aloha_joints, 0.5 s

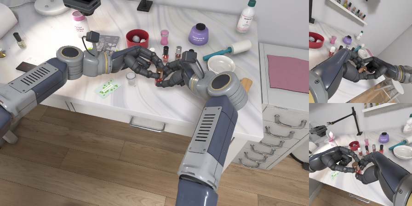R joints 56 51 -53 61 90 -66 -2, 603 -286 103, 0 76 -65, 100 -1 -1, 16, tips 15 31 124, 24 62 125, 7 61 125, -10 43 55, -22 42 50. L joints -53 64 77 41 16 -46 -14, 609 -272 134, -12 -93 -34, -99 13 0, 17, tips 15 -26 125, 23 -59 125, 6 -56 126, -10 -40 66, -21 -39 59. Torso joints 508. Camera 168 -367 585, 58 13 -81, 24 -97 1
[-0.919, 1.116, 1.345, 0.718, 0.281, -0.801, -0.237, 0.18, 0.015, -0.026, 0.125, 0.023, -0.059, 0.125, 0.006, -0.056, 0.126, -0.010, -0.040, 0.066, -0.021, -0.039, 0.059, 0.975, 0.893, -0.925, 1.072, 1.563, -1.144, -0.030, 0.17, 0.015, 0.031, 0.124, 0.024, 0.062, 0.125, 0.007, 0.061, 0.125, -0.010, 0.043, 0.055, -0.022, 0.042, 0.050, 0.508]

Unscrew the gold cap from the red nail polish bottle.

[-0.915, 1.116, 1.347, 0.708, 0.283, -0.804, -0.238, 0.00, 0.017, -0.052, 0.117, 0.021, -0.049, 0.122, 0.006, -0.046, 0.120, -0.010, -0.040, 0.063, -0.020, -0.040, 0.057, 0.974, 0.893, -0.925, 1.075, 1.565, -1.144, -0.032, 0.01, 0.018, 0.055, 0.115, 0.022, 0.046, 0.119, 0.005, 0.050, 0.121, -0.010, 0.043, 0.056, -0.021, 0.041, 0.051, 0.508]
